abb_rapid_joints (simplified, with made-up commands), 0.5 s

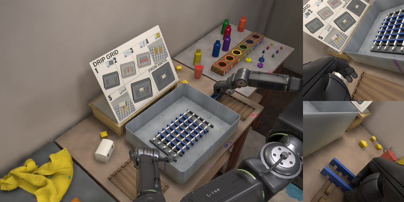R joints 18 48 -34 88 35 -46 25, 535 -331 24, 0 0 -100, 100 4 0, 0, tips 12 30 105, 14 46 106, 6 37 62, -8 34 55, -18 33 50. L joints 98 79 -124 119 64 -31 22, 449 293 162, 0 0 -100, -87 49 0, 44, tips 12 -11 104, 20 -67 105, 5 -68 105, -8 -34 55, -18 -33 50. Torso joints 804. Base. Camera 14 691 1060, 50 -51 -70, -71 -70 0
T_ROB_R: MoveAbsJ [18.4,47.9,-34.0,87.8,35.3,-46.2,25.0], v10, fine, tool0;
T_ROB_R: g_MoveTo 0.0;
T_ROB_R: Set_thumb [12.3,30.5,105.2];
T_ROB_R: Set_index [13.7,46.3,106.3];
T_ROB_R: Set_middle [5.6,36.8,61.8];
T_ROB_R: Set_ring [-8.4,33.6,55.2];
T_ROB_R: Set_little [-18.3,32.5,50.4];
T_ROB_L: MoveAbsJ [98.0,79.3,-123.7,119.1,63.6,-31.2,22.3], v10, fine, tool0;
T_ROB_L: g_MoveTo 44.1;
T_ROB_L: Set_thumb [12.4,-11.0,104.5];
T_ROB_L: Set_index [20.1,-67.4,105.2];
T_ROB_L: Set_middle [4.9,-68.0,105.3];
T_ROB_L: Set_ring [-8.0,-34.1,55.3];
T_ROB_L: Set_little [-17.6,-32.5,50.1];
Set_torso [804.0];
Set_base [0.0,0.0,0.0];

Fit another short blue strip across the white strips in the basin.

T_ROB_R: MoveAbsJ [19.1,50.3,-33.1,91.9,37.2,-49.5,25.3], v40, fine, tool0;
T_ROB_R: Set_thumb [13.0,40.6,101.9];
T_ROB_R: Set_index [14.8,38.1,103.0];
T_ROB_R: Set_middle [5.7,36.9,56.7];
T_ROB_R: Set_ring [-8.4,33.6,51.9];
T_ROB_R: Set_little [-17.2,32.6,47.2];
T_ROB_L: g_MoveTo 44.0;
T_ROB_L: Set_thumb [12.4,-11.1,104.5];
T_ROB_L: Set_index [20.1,-67.5,105.2];
T_ROB_L: Set_ring [-8.0,-34.2,54.9];
T_ROB_L: Set_little [-17.8,-33.0,49.7];
Set_base [0.0,-0.1,0.0];
